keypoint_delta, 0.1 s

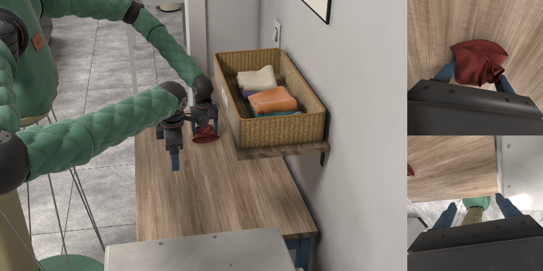R -110 779 1192, -3 97 25, 12 25 -96, 90. L -30 1076 1797, 1 100 -2, -99 1 -14, 79. Base. Camera 1871, -2 52 86, 100 3 0

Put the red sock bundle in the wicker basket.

R500500500 L501500498509499502489500499 B500500500
